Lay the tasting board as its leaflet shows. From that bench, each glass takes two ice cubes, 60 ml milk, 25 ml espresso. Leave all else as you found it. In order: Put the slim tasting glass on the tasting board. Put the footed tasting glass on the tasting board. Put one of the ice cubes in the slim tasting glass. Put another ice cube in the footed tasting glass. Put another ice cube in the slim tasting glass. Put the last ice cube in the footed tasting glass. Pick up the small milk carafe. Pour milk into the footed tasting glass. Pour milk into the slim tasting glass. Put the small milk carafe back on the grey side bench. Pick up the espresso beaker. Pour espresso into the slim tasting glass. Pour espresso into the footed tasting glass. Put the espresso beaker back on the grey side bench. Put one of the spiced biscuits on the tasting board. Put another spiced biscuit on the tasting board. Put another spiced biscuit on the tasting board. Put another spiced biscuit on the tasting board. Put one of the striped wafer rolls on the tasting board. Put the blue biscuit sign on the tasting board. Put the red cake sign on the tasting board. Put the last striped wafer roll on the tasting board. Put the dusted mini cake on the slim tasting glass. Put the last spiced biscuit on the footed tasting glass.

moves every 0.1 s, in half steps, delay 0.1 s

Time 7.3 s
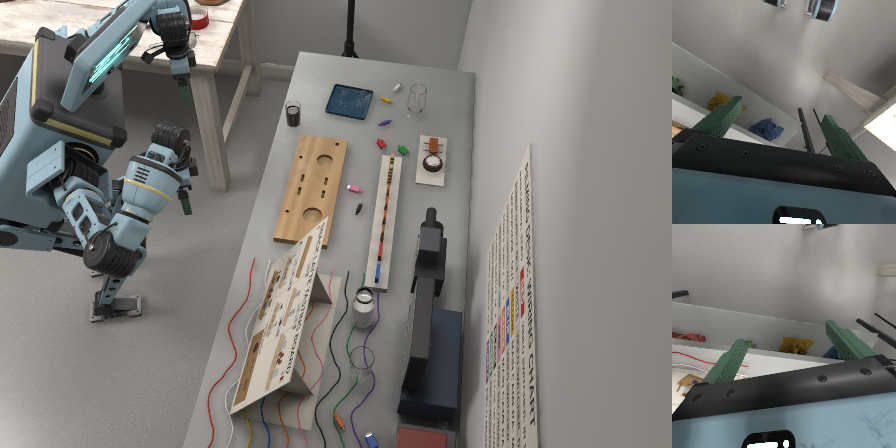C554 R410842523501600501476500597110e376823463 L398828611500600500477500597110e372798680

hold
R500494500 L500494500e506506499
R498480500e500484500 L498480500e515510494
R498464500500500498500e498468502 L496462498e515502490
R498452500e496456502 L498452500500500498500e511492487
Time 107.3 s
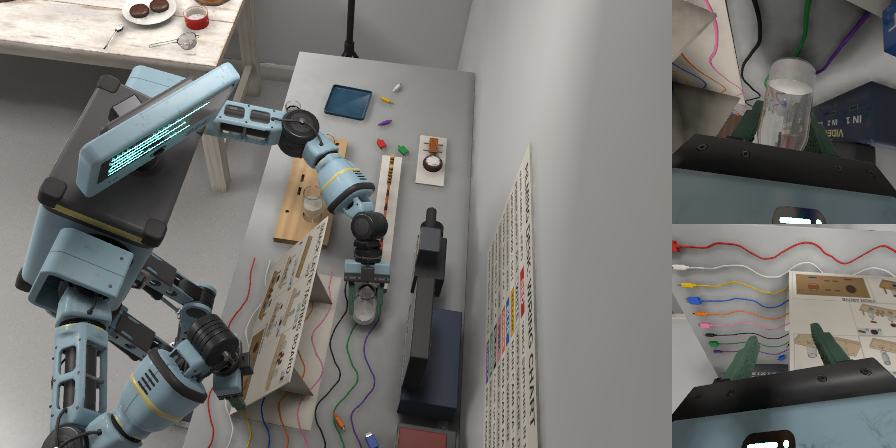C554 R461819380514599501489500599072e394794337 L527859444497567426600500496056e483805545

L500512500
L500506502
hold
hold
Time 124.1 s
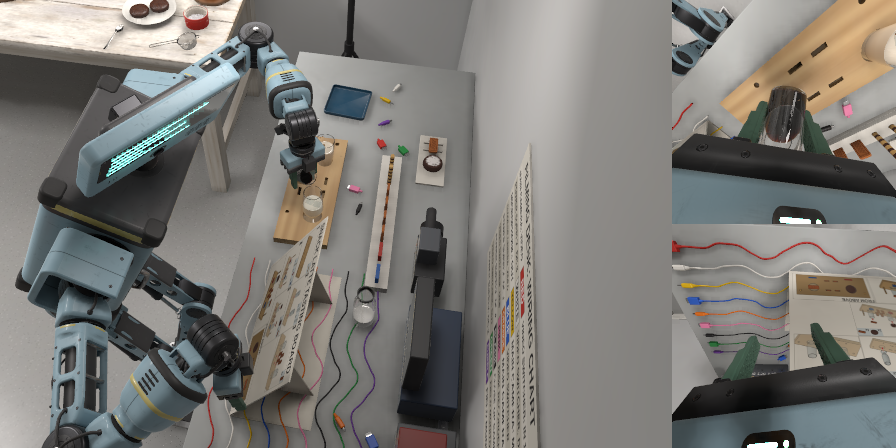C554 R461819380514599501489500599072e394794337 L487846540501600498586500552046e453787610

hold
L500500502508500503500
L497500506513500507500
L495498506521500512500
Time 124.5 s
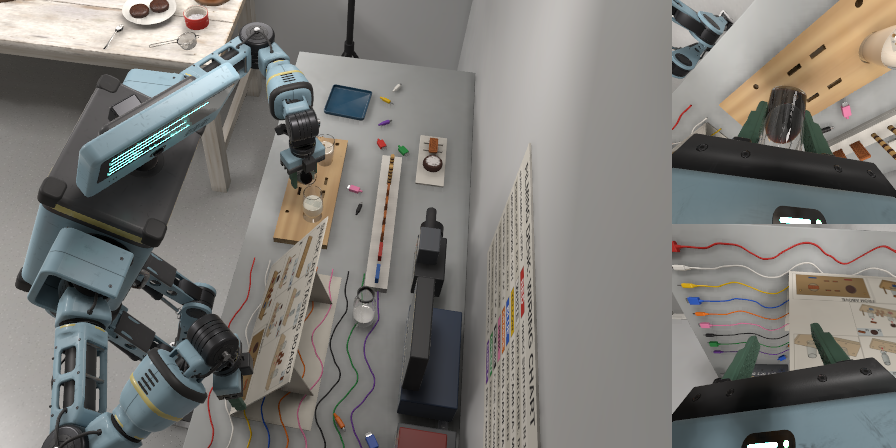C554 R460819380514599501489500599072e394794337 L486846540500600502586499552046e454787610

L495494508526500517500
L495492508530500519500
L495492506530500519500e545488454
L498496504521500512500
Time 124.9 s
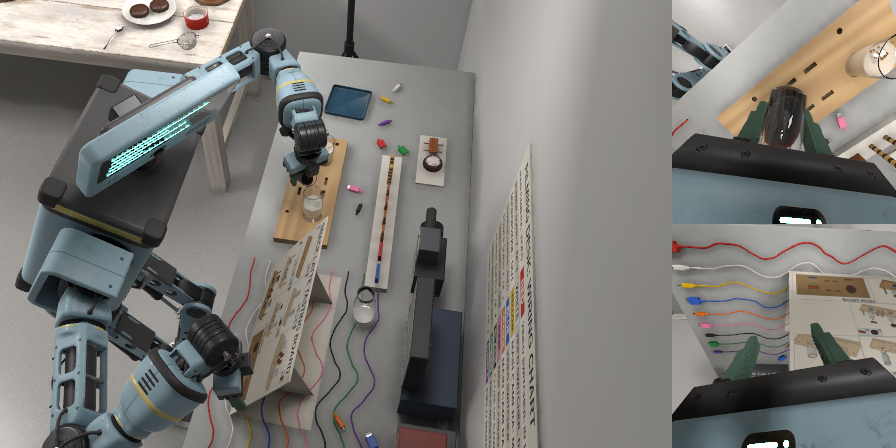C554 R461819380514599501489500599072e394794337 L485845542487597521586500552046e462786602

L500496502510502505500
L500498502506502503500
L500498500504500502500
L500498500504500502500
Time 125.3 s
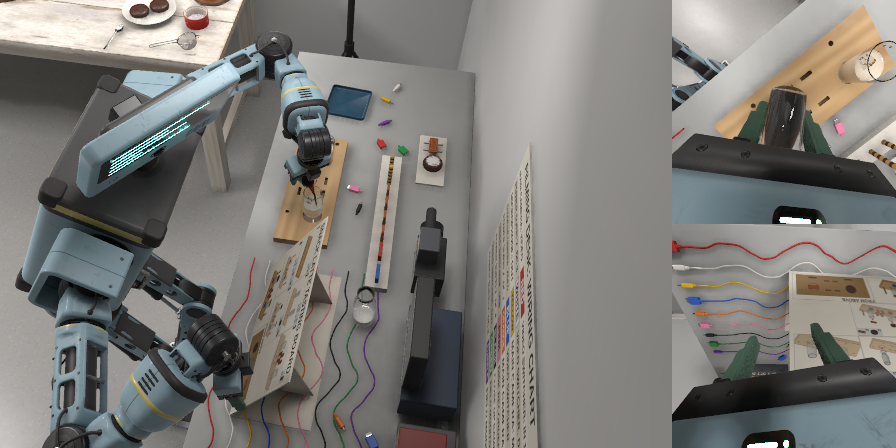C554 R460819380514599501489500599072e394794337 L485845542483594530586499551046e466785598

L500498500504500502500
L498498500506500503500
L498498500506500503500
L500498500504500502500
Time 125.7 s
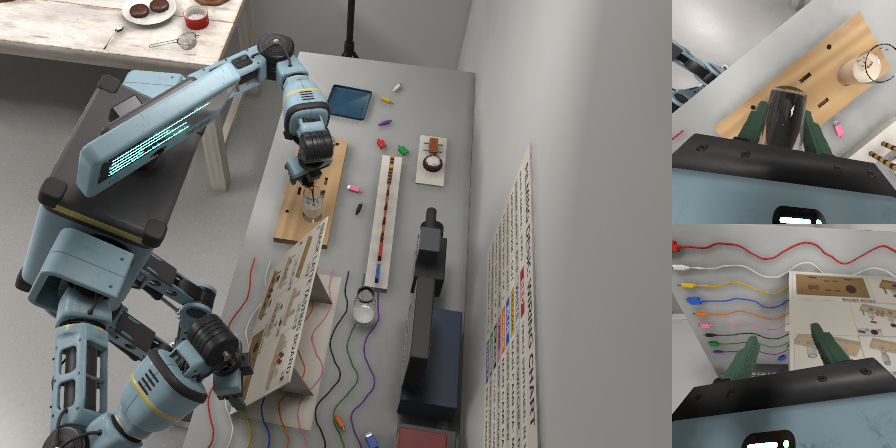C554 R461819380514599501489500599072e394794337 L485844542481593533586499551046e467785596

L500500502504500502500e505488492
L500500502504500502500e505482492
L500498500504500502500e505484492
Le505492492
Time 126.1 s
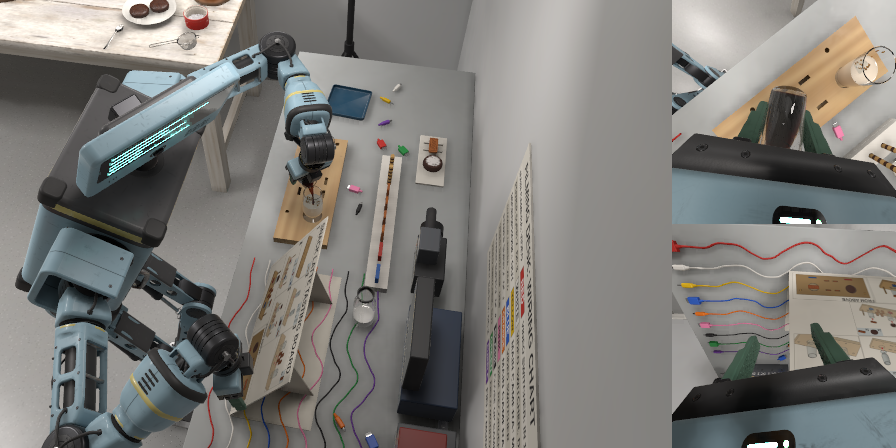C554 R461819380514599501489500599072e394794337 L485844543480591535586499551046e469783594

hold
hold
hold
hold
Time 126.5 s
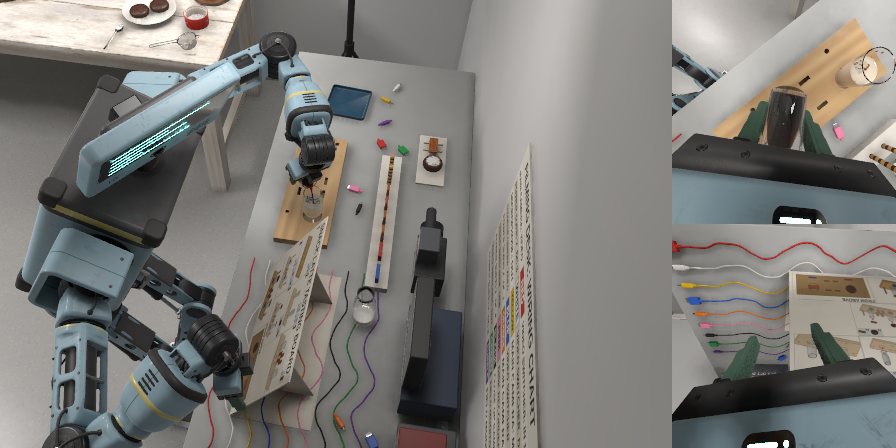C554 R461819380514599501489500599072e394794337 L485844543479591536586499551046e469782594

hold
hold
hold
L500500500496500498500
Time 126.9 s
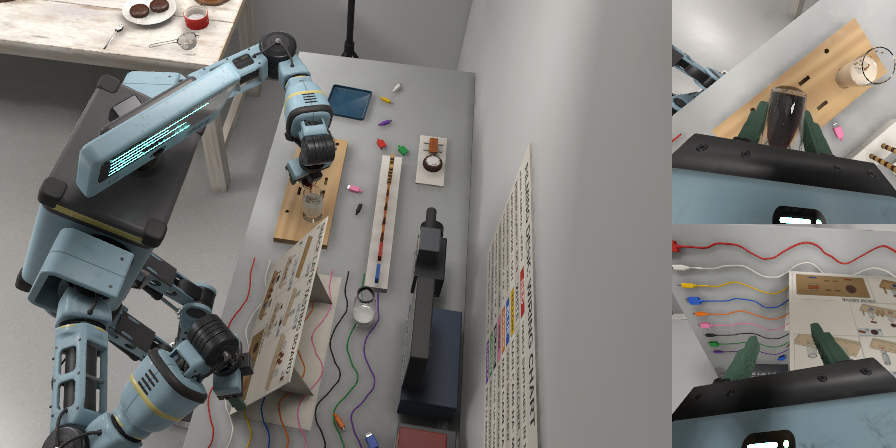C554 R461819380514599501489500599072e394794337 L485844543479591536586499551046e469782594

L500502498488500495500
L502504496481500490500
L503506494476500483500
L505506494470500481500
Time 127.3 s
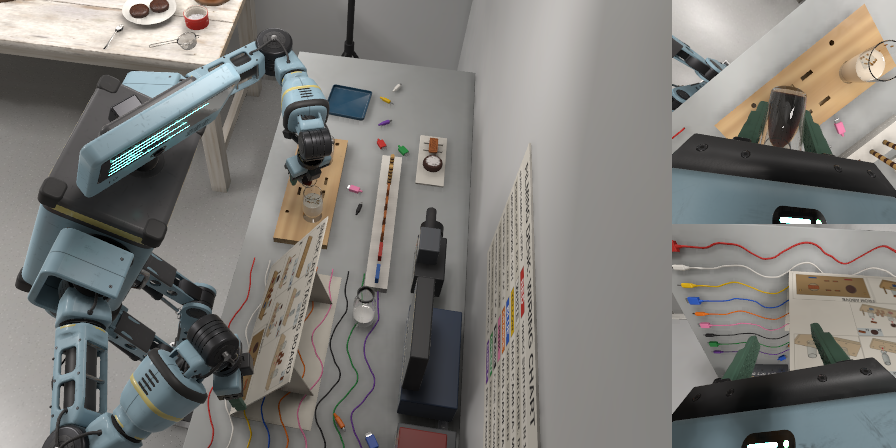C554 R461819380514599501489500599072e394794337 L485845542485595527586500551046e466782597

L505506494464500480500
L499508508462500478500
L496508522461500474500
L495508524455500471500
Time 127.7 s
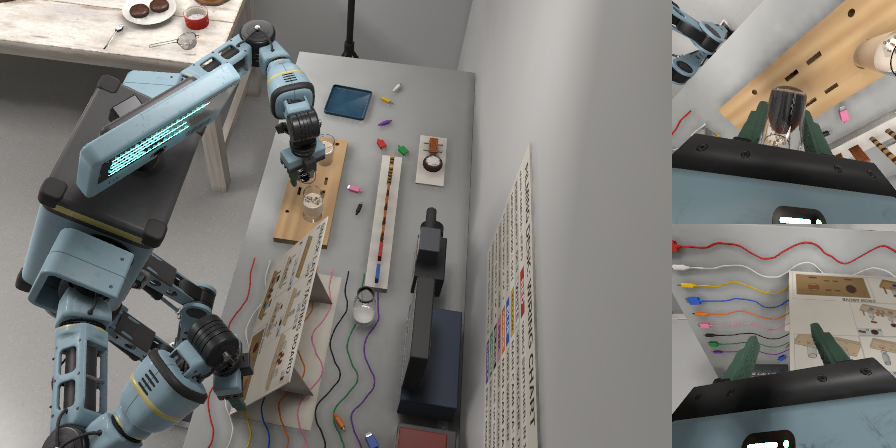C554 R461819380514599501489500599072e394794337 L486847543501600500586499551046e454785609

L498506518447500468500
L501502512445500468500
L501498512445500468500
L499498514449500468500
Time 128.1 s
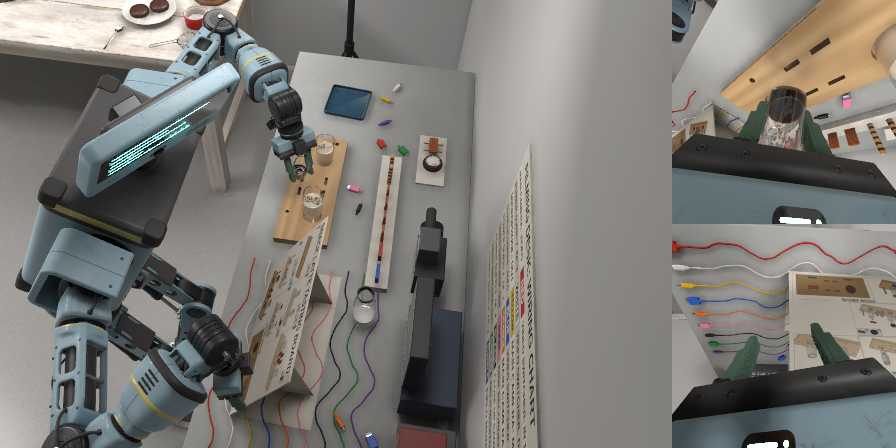C554 R460819380514599501489500599072e394794337 L485848546523590462586500551046e427788624

L498498518455498471500
L498498522466498478500
L498500522477500486500
L499502512
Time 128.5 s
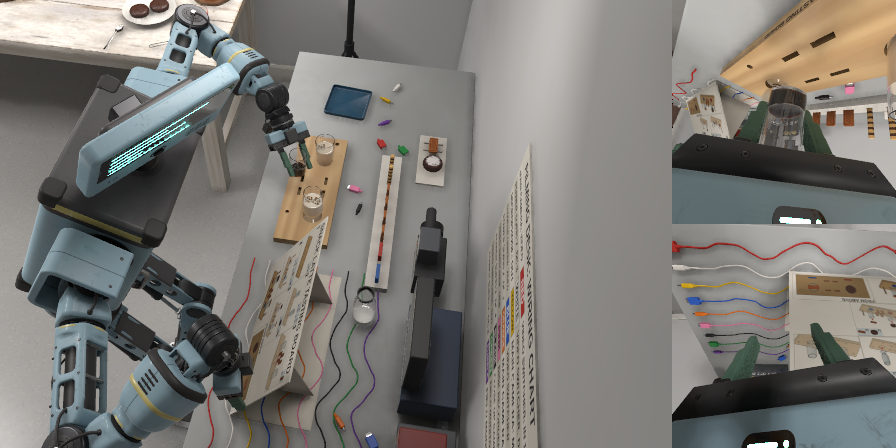C554 R460819380514599501489500599072e394794337 L485847551538569439585499552046e406787628

hold
L500500500500500500500
hold
hold
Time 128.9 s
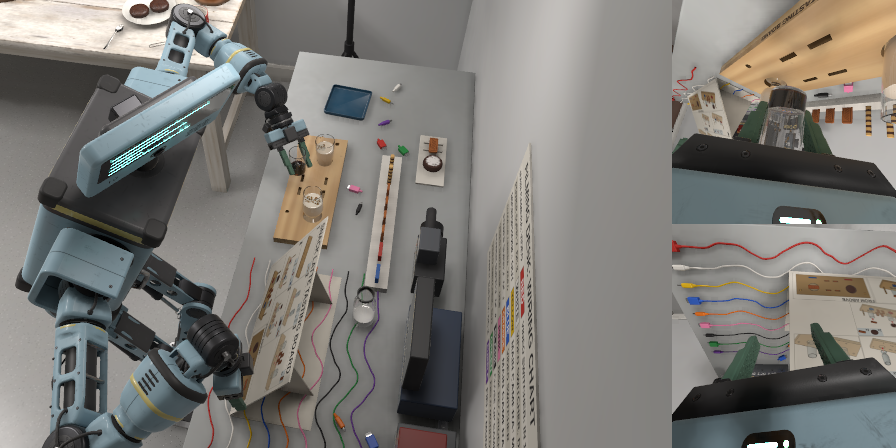C554 R461819380514599501489500599072e394794337 L485848552539567437586499552046e403787628

hold
hold
hold
hold
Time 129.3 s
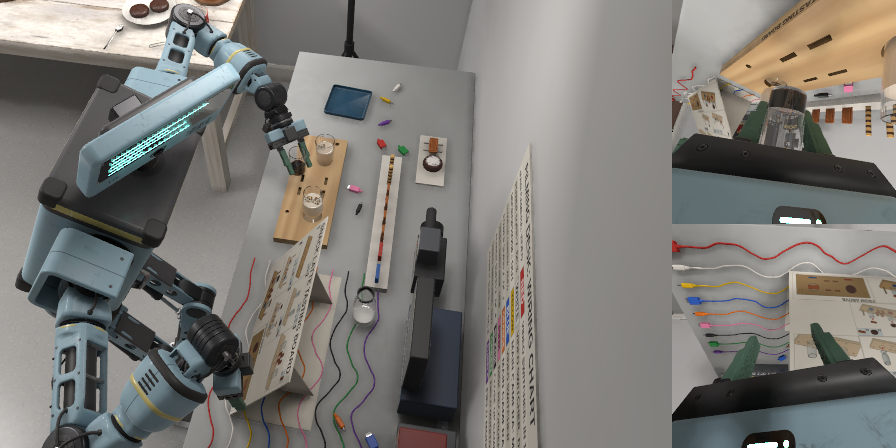C554 R461819380514599501489500599072e394794337 L485848552539567437586499552046e403787628

hold
L496504518500498500500
L490510537500496500500
L485514563500494500500
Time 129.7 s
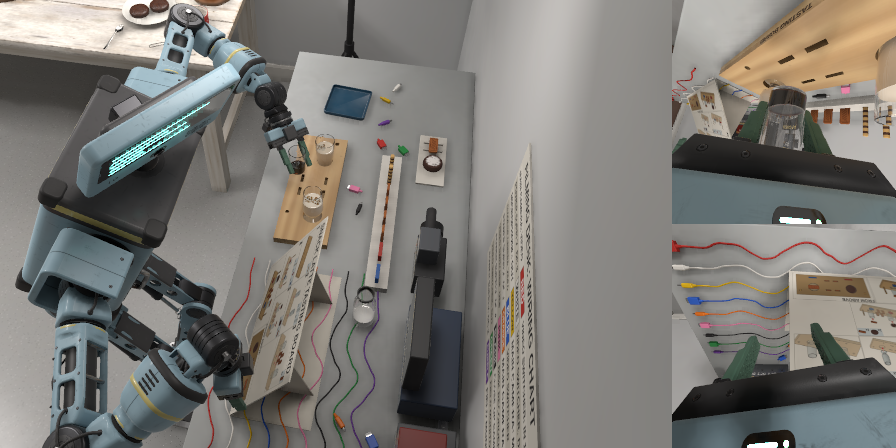C554 R461819380514599501489500599072e394794337 L484848554540567437585499552046e402787628

L487514585500490500500e438506495
L487514599500486500500e437510491
L489514605500484500500e441512490
L491516608500482500500
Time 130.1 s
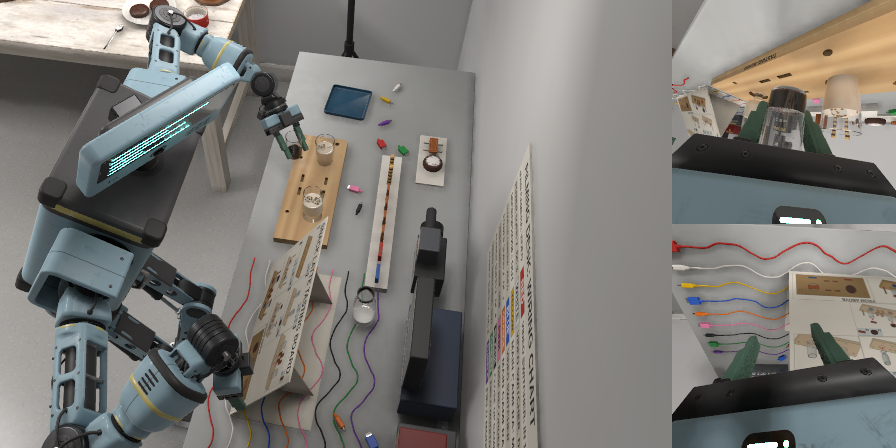C554 R460819380514599501489500599072e394794337 L482852573545567440580499559046e390787627

L493516608500482500500
L493520608500482500500
L493520608500482500500
L495524606502482500500
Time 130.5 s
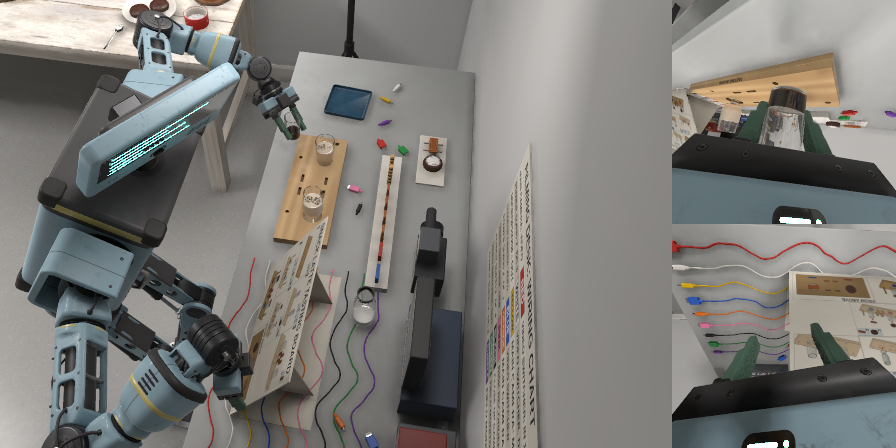C554 R461819380514599501489500599072e394794337 L480855597552566446572499570046e380790625

L495528602502484500500
L498532590500488500500
L500534572500492502500
L501534544502494502500
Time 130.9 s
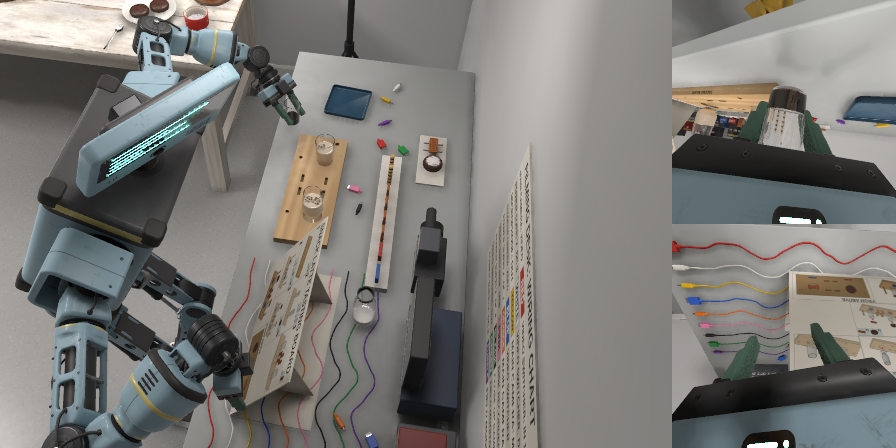C554 R460819380514599501489500599072e394794337 L480862618558566452564500577046e379794624

L502530520
L501528508
L500524502
L500514500
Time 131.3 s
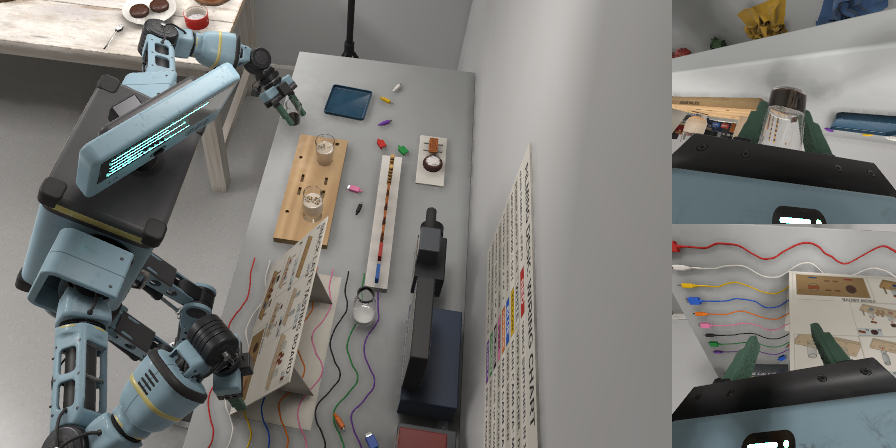C554 R460819380514599501489500599072e394794337 L480868622558567454563499578046e382797625

hold
hold
L500500500500500500518
hold
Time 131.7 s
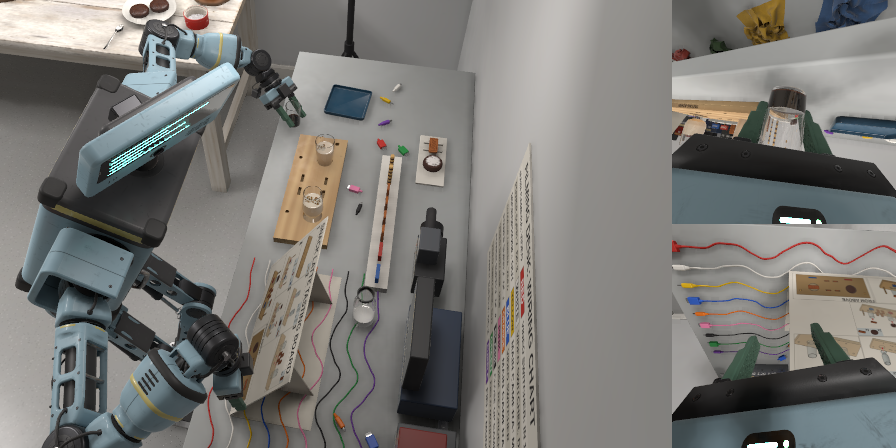C554 R461819380514599501489500599072e394794337 L480870622558567454563499578047e383797625

hold
hold
hold
hold
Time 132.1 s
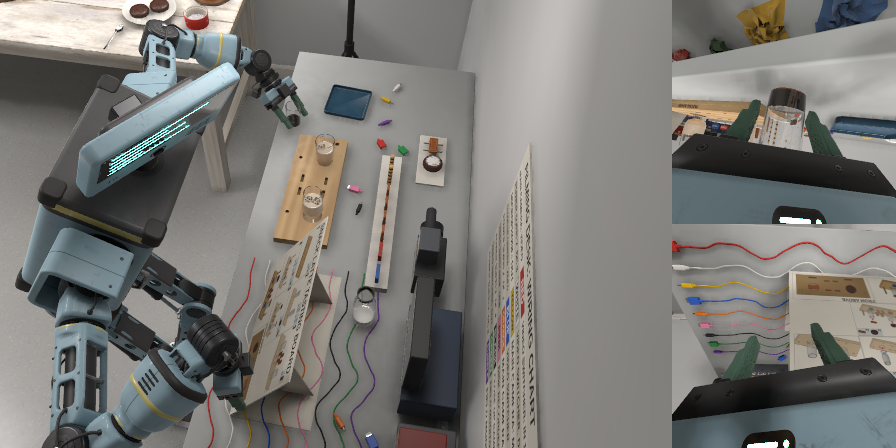C554 R461819380514599501489500599072e394794337 L480870622558567454563499578064e383798625

L487486509
L474472519
L463460526
L463454528
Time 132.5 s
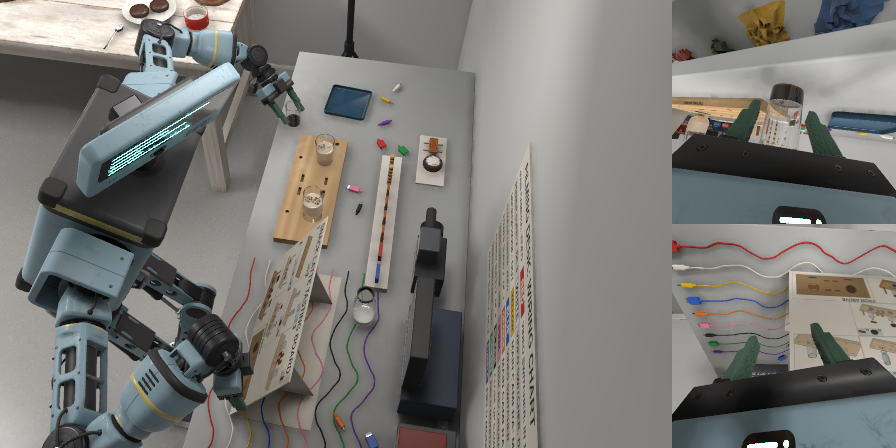C554 R461819380514599501489500599072e394794337 L476866625558567454563499578064e380797624

L472452521
L489450505502498504497
L518450478503494508500
L545452451505492511500
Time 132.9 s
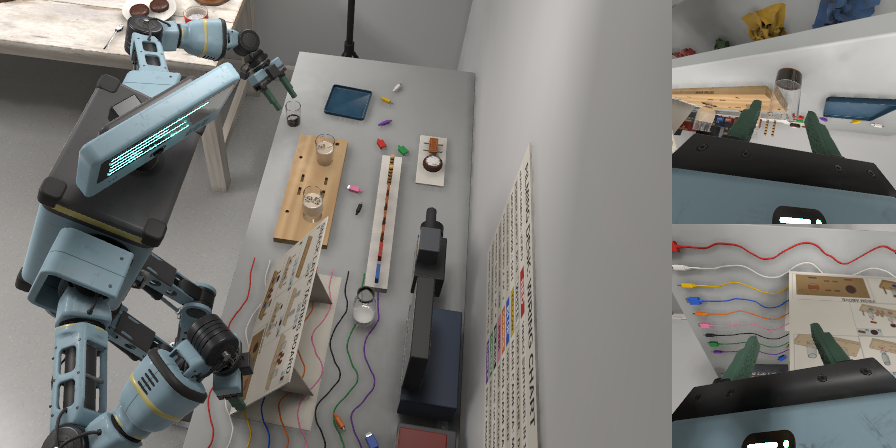C554 R460819380514599501489500599072e394794337 L472855628557569455561500579061e374793623

L563458434504492515500
L570462427506490517496e555460516
L574468425508488519500e569466515
L574474423508486521497e583474515
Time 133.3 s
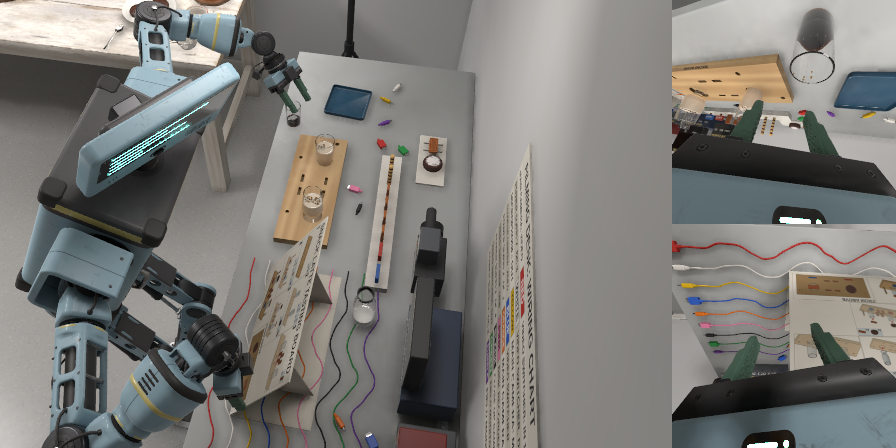C554 R461819380514599501489500599072e394794337 L485846613552577463556502583057e381783625

L575478421508484523500e589492513
L574478423508484523497
L572484425510484523500
L572486425510482523497
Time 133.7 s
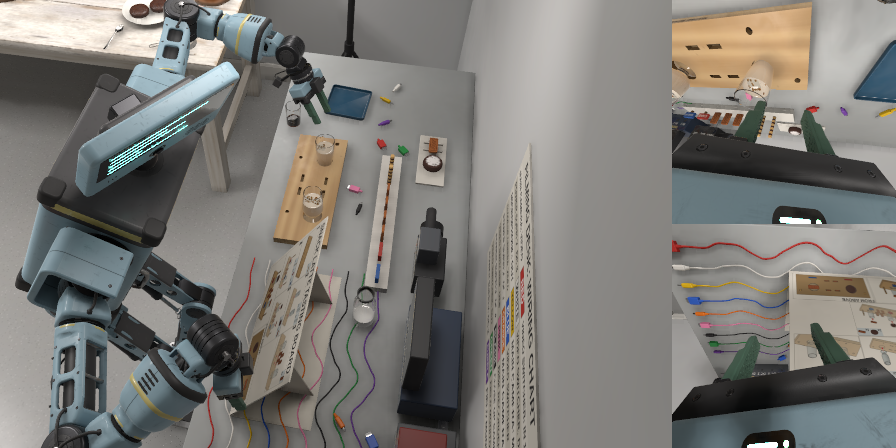C554 R460819380514599501489500599072e394793337 L501841596541587473546505589051e401781628

L574486423510482523500
L574490423509484525497
L574494423511484525500
L575496421512484523497
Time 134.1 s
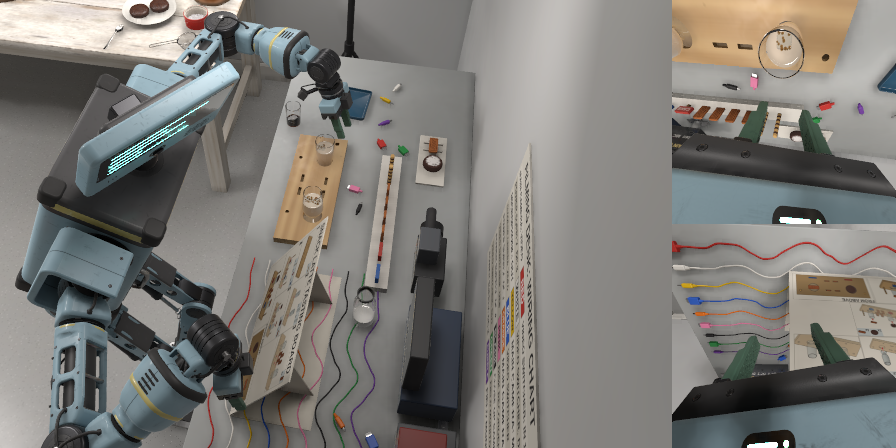C554 R460819380514599501489500599072e394793337 L517838579527595485533506594045e429788623

L575498419510486521500e631514421
L575504419508486521500
L575510421508488519500
L570520423508490517497
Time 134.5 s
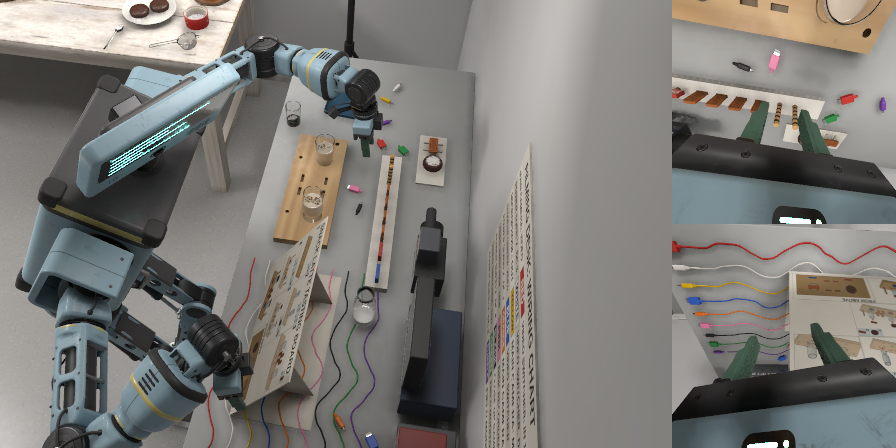C554 R461819380514599501489500599072e394794337 L533838562512599494522504598042e458793606

L564536430506490515500
L552548443505492511500
L532550465503496506500
L513542487502498502500
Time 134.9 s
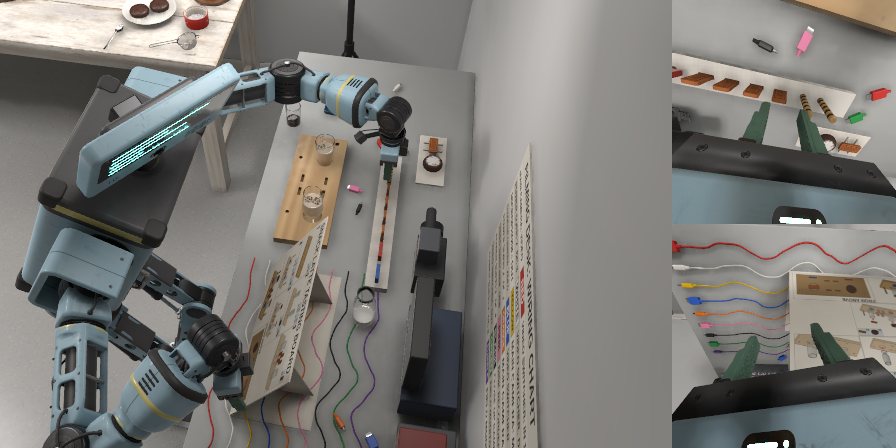C554 R461819380514599501489500599072e394794337 L546846548501600499515501599039e475795584

L504526500
L502510500500500500500
hold
hold
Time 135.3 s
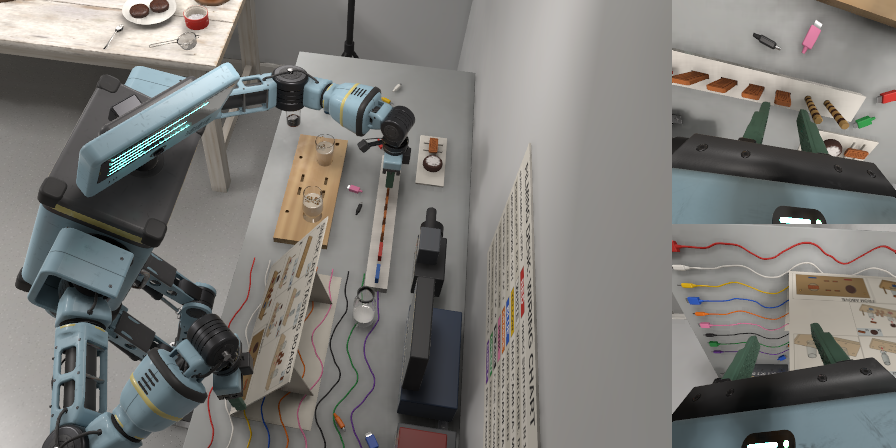C554 R460819380514599501489500599072e394794337 L547851547500600499514501599039e477797580

L498522500
L496546498
L496556498e498518498
L500546498
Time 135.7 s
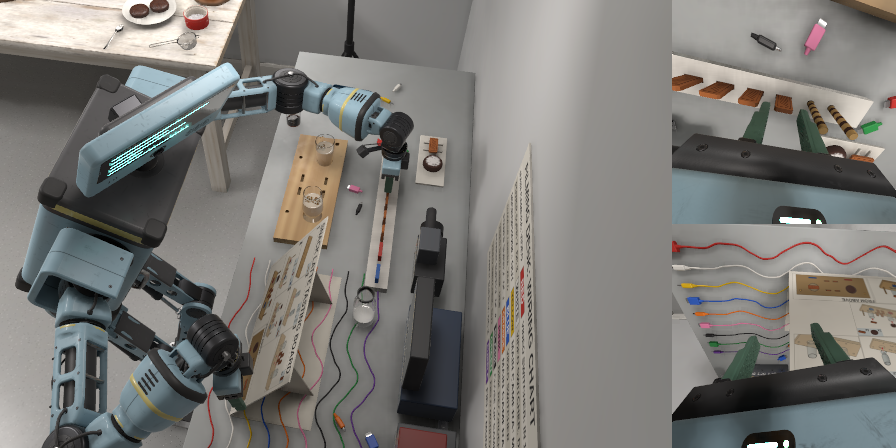C554 R460819380514599501489500599072e394794337 L547857547500600499514501599039e476800579

L500526500
hold
L500500500
L500500500500500500486
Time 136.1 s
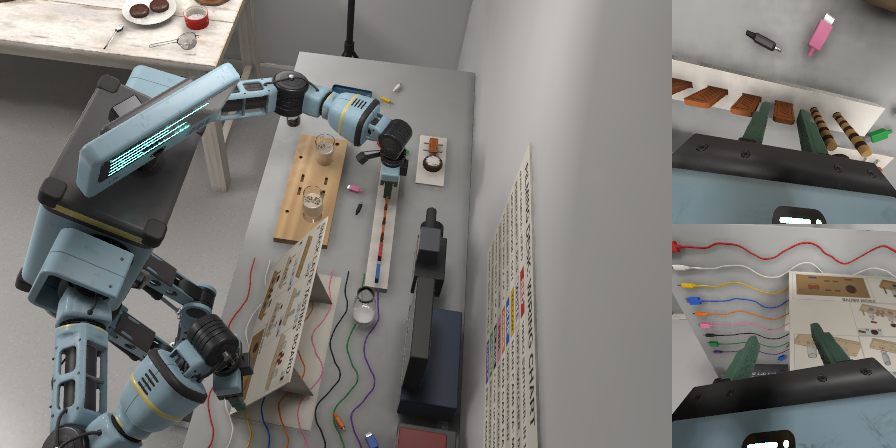C554 R460819380514599501489500599072e394794337 L546862547500600499514501599039e476802579

hold
hold
hold
hold
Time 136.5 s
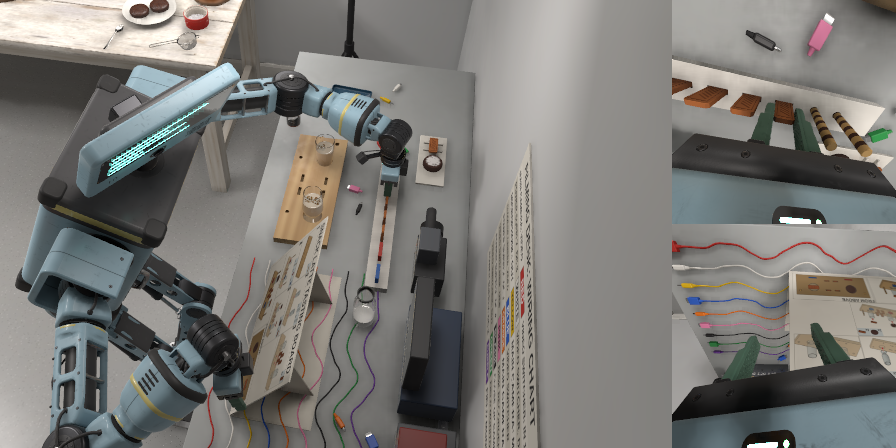C554 R461819380514599501489500599072e394794337 L547862547500600499514501599026e476802579

hold
L500480500
L498460502
L483448506
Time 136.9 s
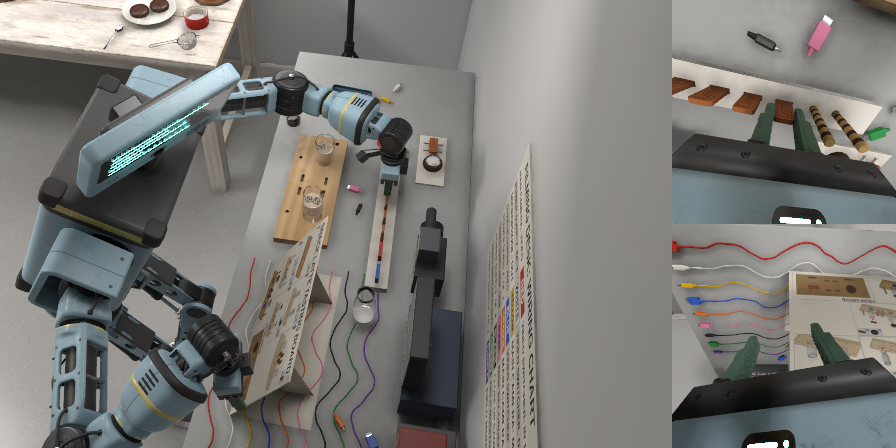C554 R461819380514599501489500599072e394794337 L547859547500600499514501599026e476801579

L463448510
L434456519
L411468527
L396482531e432490587
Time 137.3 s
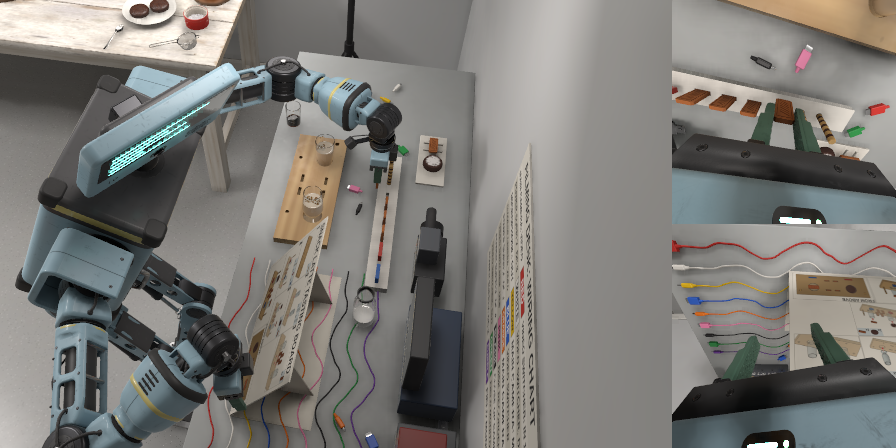C554 R461819380514599501489500599072e394794337 L536849550501600500514500599026e472797589

L392492533e429488581
L392506533e426494573
L396518529500502502500e427498563
L417530523e439498548
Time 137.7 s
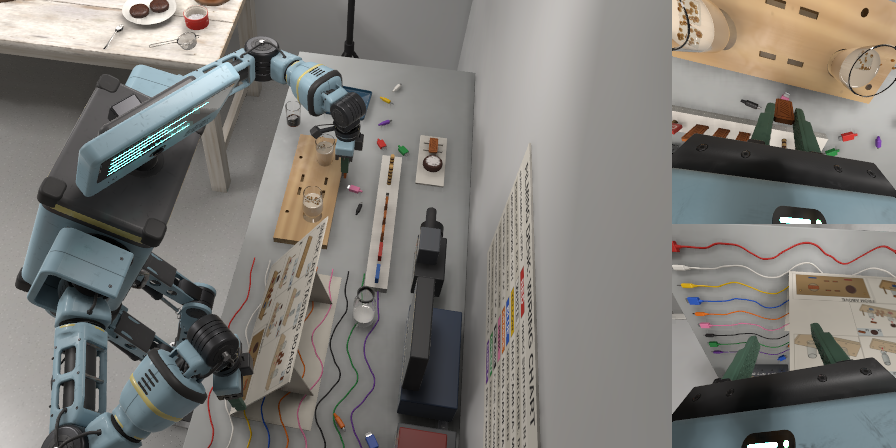C554 R460819380514599501489500599072e394794337 L513848557501600500514500599026e457796607

L440540518
L467542509
L488536503
L500520500
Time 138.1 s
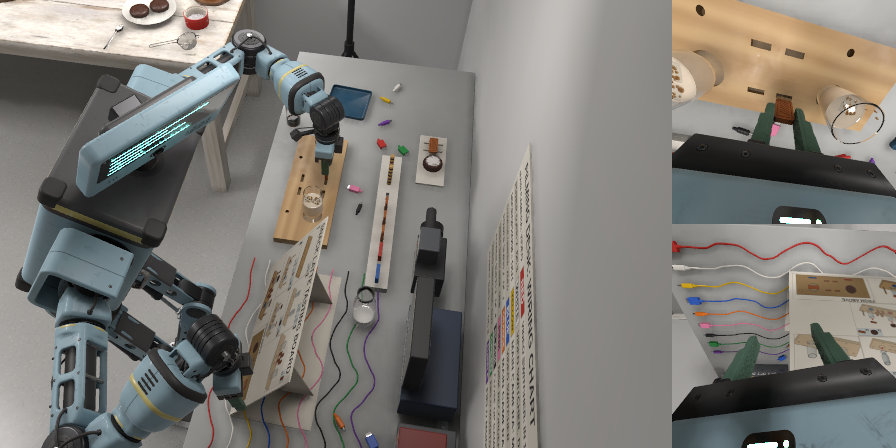C554 R460819380514599501489500599072e394794337 L502856560501600500515500599026e447796614

L502506500
L500500500
hold
hold
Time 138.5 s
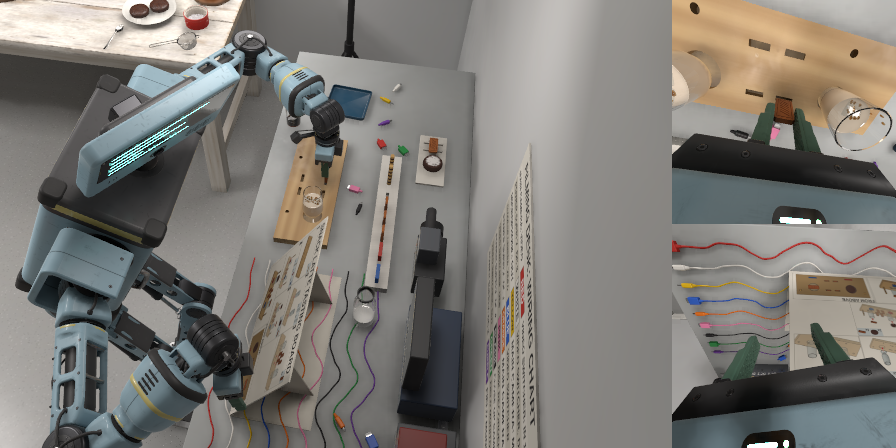C554 R460819380514599501489500599072e394794337 L502858560501600500515500599026e447797614

L498502500
L498504500
L498506500
L500506500
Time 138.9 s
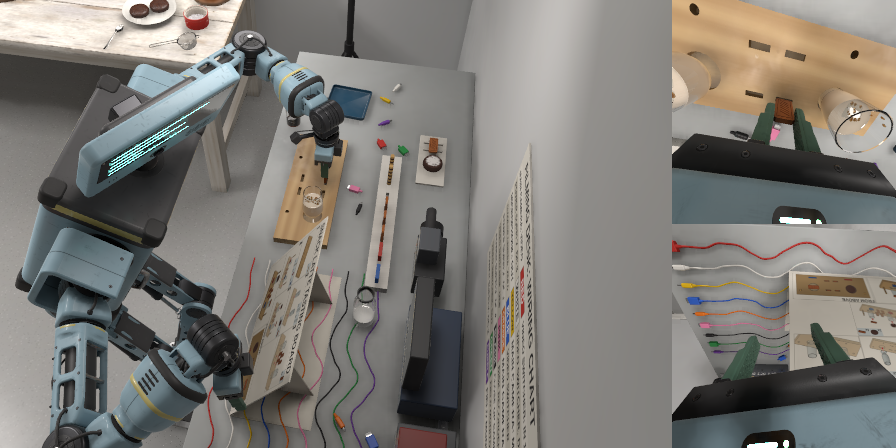C554 R461819380514599501489500599072e394794337 L502859560500600500515500599026e447797614

L500506500
L502506500
L500508500
L500510500
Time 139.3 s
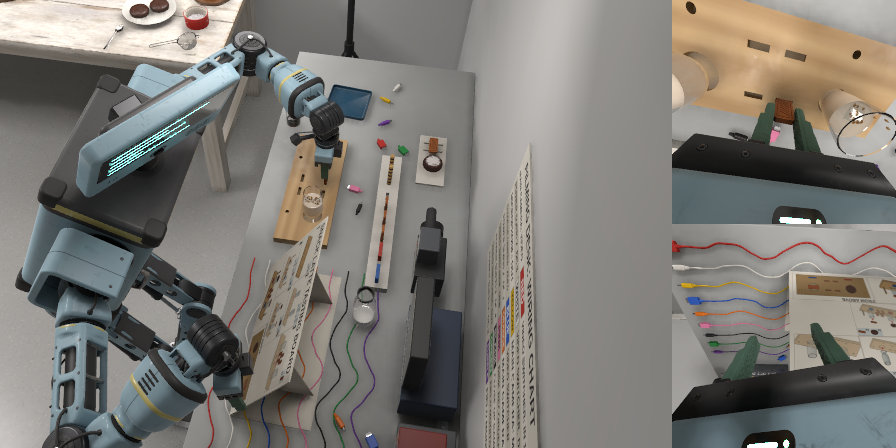C554 R461819380514599501489500599072e394794337 L502860560500600500515500599026e447797614

L500510500
L500510500
hold
hold
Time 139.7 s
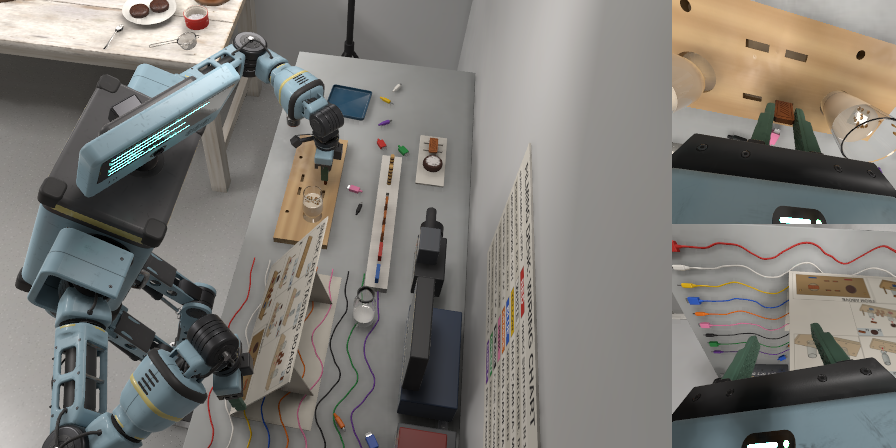C554 R461819380514599501489500599072e394794337 L502862560500600500515500599026e447798614

L500500500
hold
L500502500500500500512
hold
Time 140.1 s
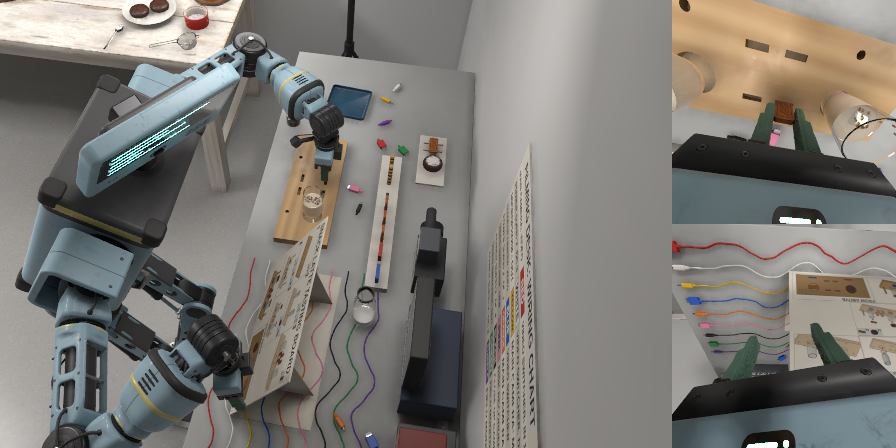C554 R461819380514599501489500599072e394794337 L502862560500600500515500599026e447798614

L500500500
hold
hold
hold
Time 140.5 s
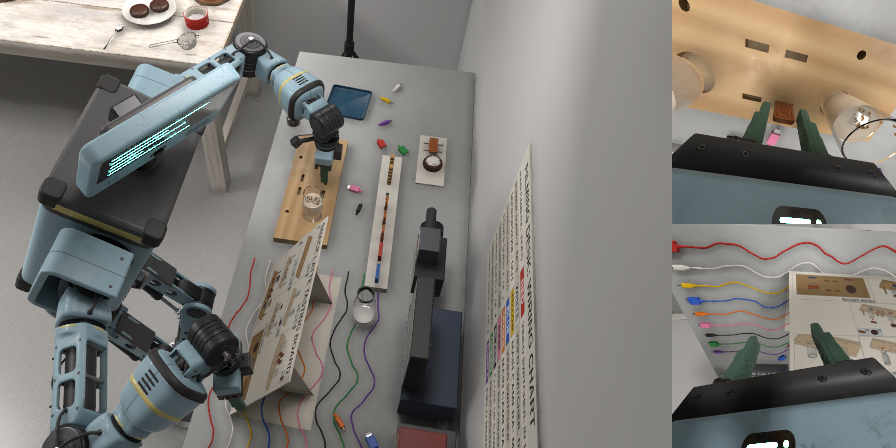C554 R461819380514599501489500599072e394794337 L502862560500600500515500599038e447798614

hold
L500480500
L502458498
L513446493
